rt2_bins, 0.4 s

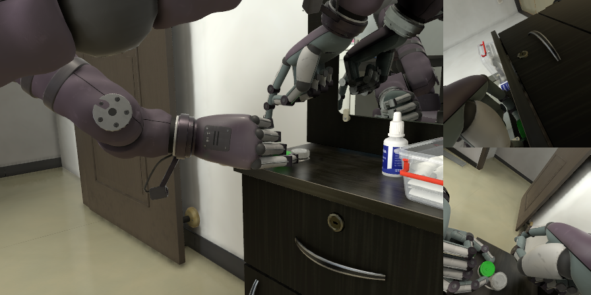R 700 -434 689, -3 4 -100, 45 89 2, 0, tips 35 88 105, 30 118 140, 5 32 67, -9 30 61, -22 31 56. L 671 -408 635, 94 -26 -21, 26 96 -2, 12, tips 14 -22 139, 16 -61 141, 7 -38 65, -9 -36 57, -23 -36 52. Camera 93 -680 789, 81 54 -21, 55 -84 -4

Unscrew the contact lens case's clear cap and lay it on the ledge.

0 128 128 128 128 128 128 255 128 128 128 128 128 128 128 128 128 128 128 128 128 128 128 128 128 128 128 128 128 255 128 128 128 128 128 128 128 128 128 128 128 128 128 128 128
